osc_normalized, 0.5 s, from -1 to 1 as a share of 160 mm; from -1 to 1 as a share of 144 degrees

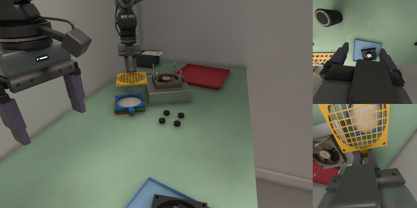R 516 -137 139, 0 0 -100, 77 63 0, 21. L 251 390 269, 0 0 -100, 0 -100 0, 94. Base. Camera -49 531 453, 47 -73 -50, -84 -54 -2

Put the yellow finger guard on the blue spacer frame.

[0.049, 0.113, -0.496, -0.001, 0.000, -0.009, 0.99, 0.000, 0.000, 0.000, 0.000, 0.000, 0.000, -1.00, 0.000, 0.000, 0.000]
